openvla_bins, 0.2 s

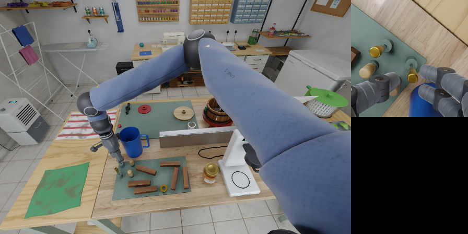R -307 209 788, 0 72 69, -63 -54 56, 26, tips 0 -25 177, 15 23 178, -15 24 178. Base. Head -9 43. Camera 813, 0 -73 -69

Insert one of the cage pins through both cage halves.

129 135 135 128 128 128 44 128 128 128 128 128 128 128 128 128 128 128 128 128 128
